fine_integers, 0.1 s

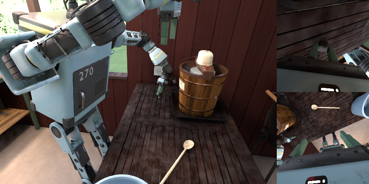R 430 39 561, 0 0 -100, 0 -100 0, 110. L 263 549 34, -15 -47 -87, -10 -87 49, 29. Base. Camera 585 -594 675, -36 81 -47, 92 40 0
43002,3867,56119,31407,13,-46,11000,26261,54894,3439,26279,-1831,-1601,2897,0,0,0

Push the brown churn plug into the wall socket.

43005,3877,56118,31406,12,-47,11000,26258,54899,3400,26284,-1831,-1612,0,-1,-13,0
